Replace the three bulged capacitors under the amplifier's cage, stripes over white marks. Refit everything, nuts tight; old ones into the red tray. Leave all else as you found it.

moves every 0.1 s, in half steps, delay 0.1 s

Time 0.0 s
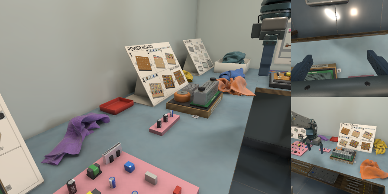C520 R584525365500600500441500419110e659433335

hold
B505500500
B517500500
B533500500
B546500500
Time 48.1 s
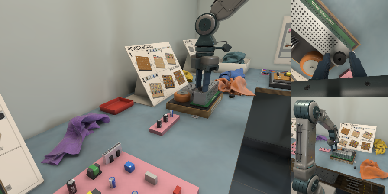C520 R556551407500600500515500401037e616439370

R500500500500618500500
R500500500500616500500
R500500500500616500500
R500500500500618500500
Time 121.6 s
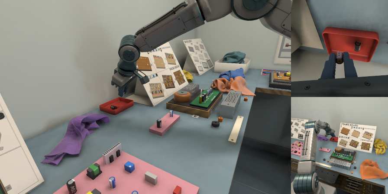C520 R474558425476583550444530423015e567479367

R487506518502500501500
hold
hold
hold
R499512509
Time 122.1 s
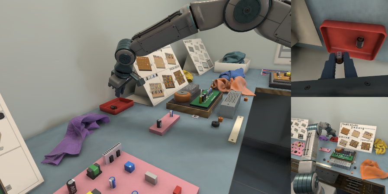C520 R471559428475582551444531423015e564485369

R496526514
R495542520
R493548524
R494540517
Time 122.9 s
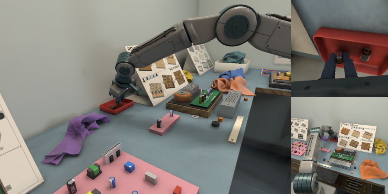C520 R469571433475582551444531423015e561494373

hold
R500500500500500500515
R500500500500500500510
hold
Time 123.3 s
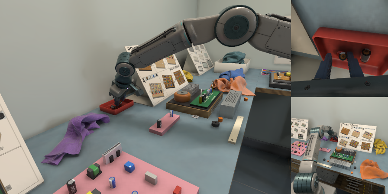C520 R469571433475582551444531423030e561494373

hold
hold
hold
R504488493
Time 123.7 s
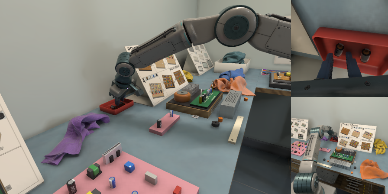C520 R469571433475582551444531423025e561494372

R509474485
R514456473
R515448467
R523446462
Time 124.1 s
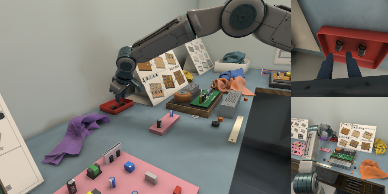C520 R471564429475582551444531423025e563489370

R531450453498498496500
R545460438493486484500
R557474425489470472503
R557490425487454464500
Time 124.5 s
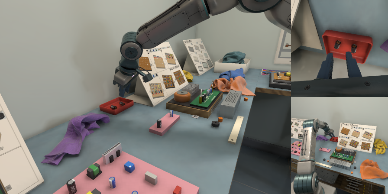C520 R479555417477585547452532418025e569475365

R553500432486442461500
R550506437484436460500
R548504436483432462500
R548502436480428467500
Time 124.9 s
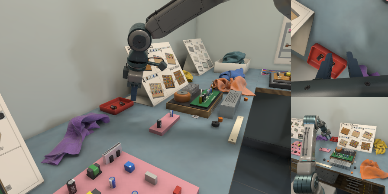C520 R490555402486594530499530405028e577466368

R547504438478426470500
R549502439480426476500
R548504436479426480500
R551502432482432484500
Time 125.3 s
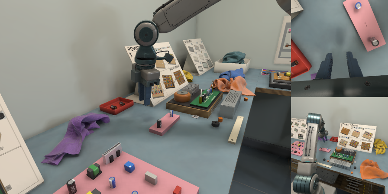C520 R500555389495599511554512416028e583462374

R552500433484440488500
R543500444490462494500
R529500464497484498500
R513502482498496499500
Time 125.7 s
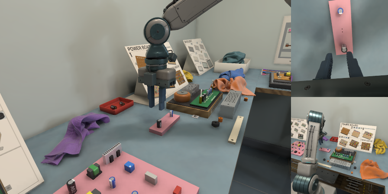C520 R510555376500600501580500440028e588458376

R504500493
R502500501
hold
R500502500
R499512502
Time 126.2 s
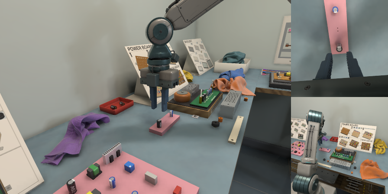C520 R511556375500600500581500441028e589457376

R499526502
R500546500e486518512
R500560500
R500554500
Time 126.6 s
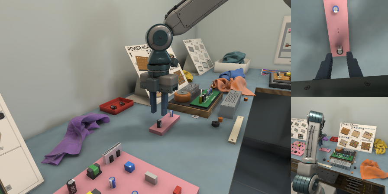C520 R511561375500600500581500441028e587459377

R500536500
R501518498
hold
R500500500
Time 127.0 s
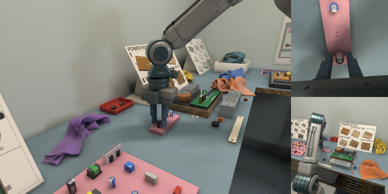C520 R511570375500600500581500441028e584462378

hold
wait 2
R500500500500500500482
hold
hold
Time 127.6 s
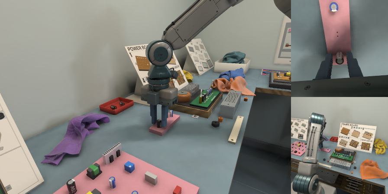C520 R511570375500600500581500441016e584462378

hold
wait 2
R500488500
R500472500
R502444501
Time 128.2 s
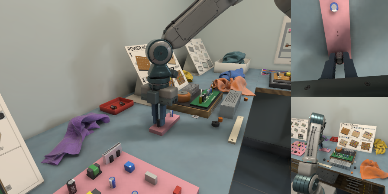C520 R511568375500600500581500441015e584462378

R503418502
R509406508
R518408516
R540426534
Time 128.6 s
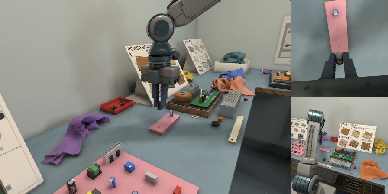C520 R512551376500600500581500441015e591456376

R559448550
R573474561
R577492566
R579498567
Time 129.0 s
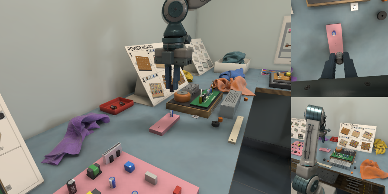C520 R525542387500600500581500441015e603448377

R579500567
R579500567
R579500567
R579500567
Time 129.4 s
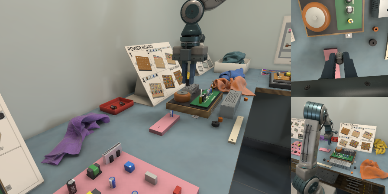C520 R542542401500600500581500441015e615442378

R579500567
R577500566
R574504564
R562524552
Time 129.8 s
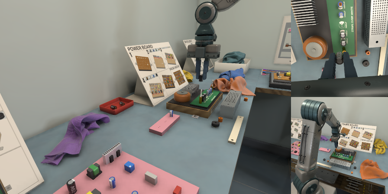C520 R559542415500600499581500441015e625439378

R545542537
R523544521
R506534509502498501500
R500520500
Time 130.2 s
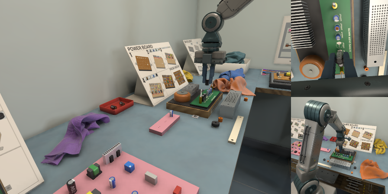C520 R567549422500600499581499441015e627440381

hold
hold
R500500500
R500502500
R500512500500502500500
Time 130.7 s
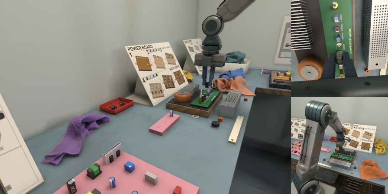C520 R567551421500600500581500442015e626440382

R500526500
R500540500
R500548500
R500536500500502500500
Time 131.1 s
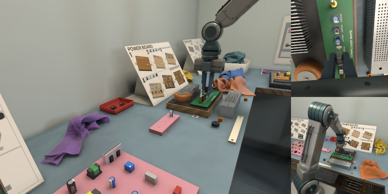C520 R567558421500600500581500441015e624442385

R499520502
R500510500
R500510500
R500510500
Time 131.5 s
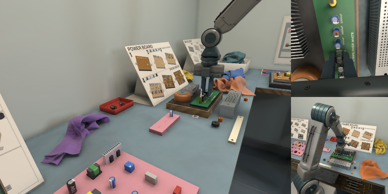C520 R567562421500600500580500440015e622444388

R500508500
hold
hold
R500500500
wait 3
R500500500500500500514
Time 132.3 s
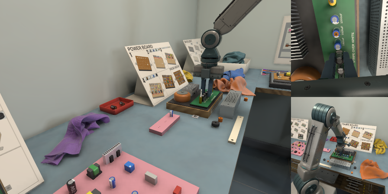C520 R567563421500600500580500440015e622444388

R500500500500500500511
hold
hold
hold
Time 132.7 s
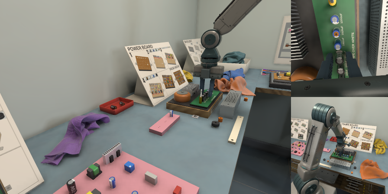C520 R567563421500600500580500440026e622444388

hold
R500478500
R503458502
R510450511
R516456524500498500500
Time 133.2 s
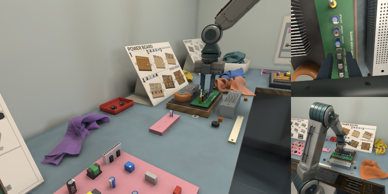C520 R567557422500600500580500440026e624443386

R527478540
R535502547
R528530538
R515546521
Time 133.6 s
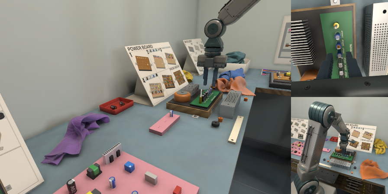C520 R573554430500600500581500441026e628442386

R505546508
R501532503
R500516500
hold
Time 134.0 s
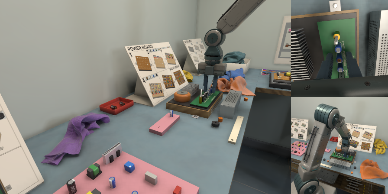C520 R574563432500600500581500441026e626445391

hold
hold
R500500500500500500482
hold
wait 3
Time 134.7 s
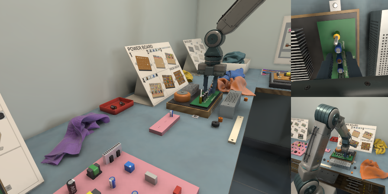C520 R574563432500600500581500441021e625445392

hold
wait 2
R501494498
R501484498
R500470500
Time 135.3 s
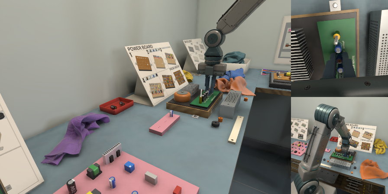C520 R574562431500600500581500441011e625445391

R500458500
R502444501
R498432499
R485432491500502500500
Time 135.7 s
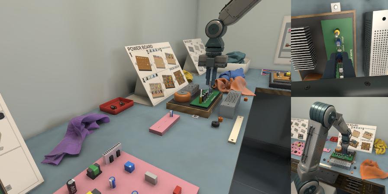C520 R575552432500600500581500441011e628442387

R465442481500506500500
R440466468500516500500
R419490456500526500500
R407504448498538499500
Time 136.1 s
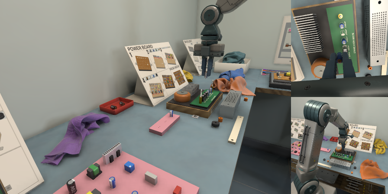C520 R565542426500600500575500434011e628440381

R406506447498548499500
R407506448500554500500
R406506447501556503500
R406504447503558507500
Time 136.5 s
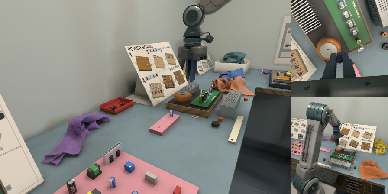C520 R545543415501600500548500412011e617443382

R405504449506558509500
R403506452509558512500
R399508458511558516500
R397510473513556522500
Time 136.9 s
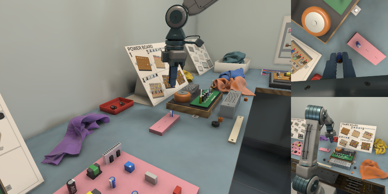C520 R524544405495600506506507400011e604447378

R393514487512556526500
R393520507511554528500
R395524523510552530500
R401526543512544531500
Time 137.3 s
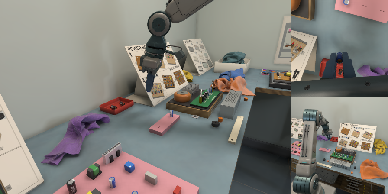C520 R501548404482596520465513407011e591454372

R407528556513534529500
R412528564512522523500
R413530566512512519500
R417530567512504514500
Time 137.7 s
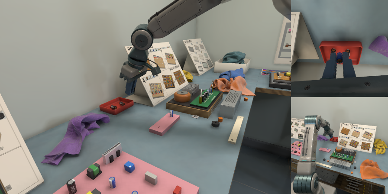C520 R481554415471590533443511419011e578466370

R425528562510500511500
R445520548
R466514533
R484506518
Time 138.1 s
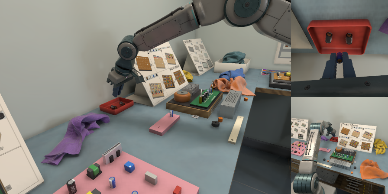C520 R467559425466586538442512420011e567483374

hold
hold
hold
hold
R498512508
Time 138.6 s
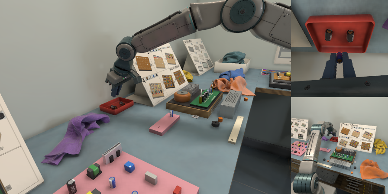C520 R466560427466586538442512420011e566487376

R493526512
R490542517
R487548518
R491542515
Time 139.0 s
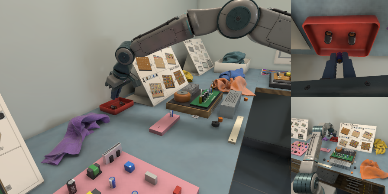C520 R464564429466586538442512420011e564491377

R496526507
R499510502
hold
hold
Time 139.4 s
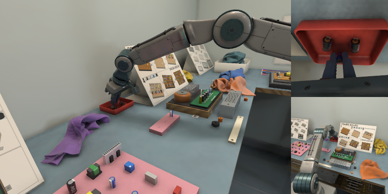C520 R463571431466586538442512419011e562497379

hold
R500500500500500500514
R500500500500500500512
hold
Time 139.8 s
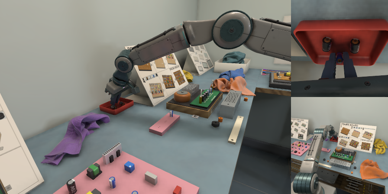C520 R463571431466586538442512419025e562497379

hold
hold
hold
R506486494
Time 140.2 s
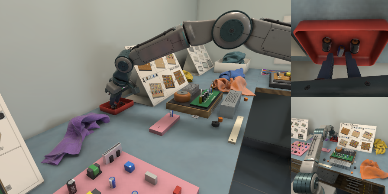C520 R463571431466586538442512419023e562497379

R512472488
R517454480
R522448476
R529446471
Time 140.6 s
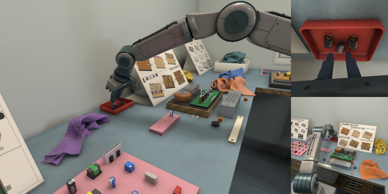C520 R465566429466586538442512420023e564491377

R541450464499498497500
R562462456498486487500
R581476448498468476503
R583490452499450464500
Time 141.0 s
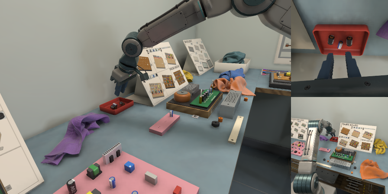C520 R474555421467587536446514417023e572475372

R578500456499438460500
R573506460498430461500e541470537
R573504460496426465500
R572502462493426465500
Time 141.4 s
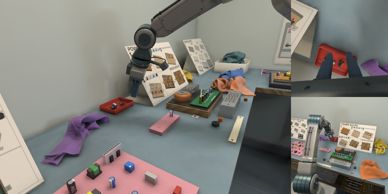C520 R491555411479595524490522403026e582464376

R571504461489424468500
R571504461489422472500
R573502460488424477500
R577500458488430481500
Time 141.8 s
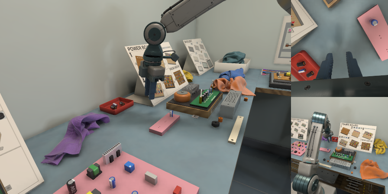C520 R506555403491599510547513413026e590460383

R579500459488440486500
R565502467491462492500
R542502477497482498500
R521502489
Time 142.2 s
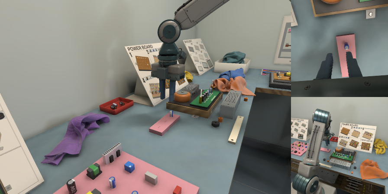C520 R522555394499600500579501439026e598454385

hold
hold
hold
R500512500
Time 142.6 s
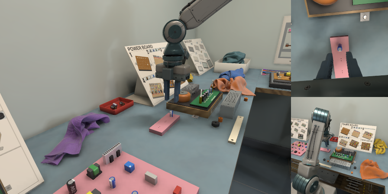C520 R524556393499600500581501441026e600453385

R500526500
R500548500
R500560500
R500552500
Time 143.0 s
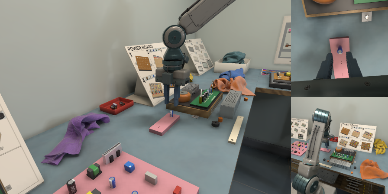C520 R524561393500600500581500441026e598455386

R500536500
R500518500
hold
hold
